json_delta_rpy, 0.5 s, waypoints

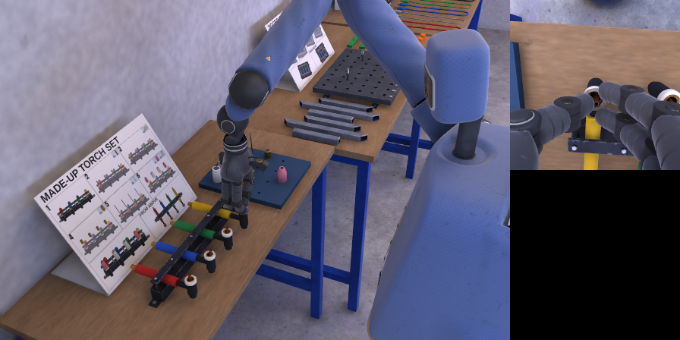R 575 35 84, 0 -3 -100, -8 100 -2, 2, tips 0 -12 177, 15 13 179, -15 11 178. Base. Camera -79 963 998, 45 -68 -58, -86 -52 -5

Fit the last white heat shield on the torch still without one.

{"arm": {"position": {"x": 0.4, "y": 0.2, "z": -8.1}, "rotation": {"roll": 0.0, "pitch": -0.1, "yaw": 0.0}, "grip": 0.00, "thumb": {"thumb_x": 0.0, "thumb_y": 6.0, "thumb_z": -2.5}, "index": {"index_x": 0.0, "index_y": -5.3, "index_z": -2.1}, "middle": {"middle_x": 0.0, "middle_y": -4.7, "middle_z": -1.6}}}
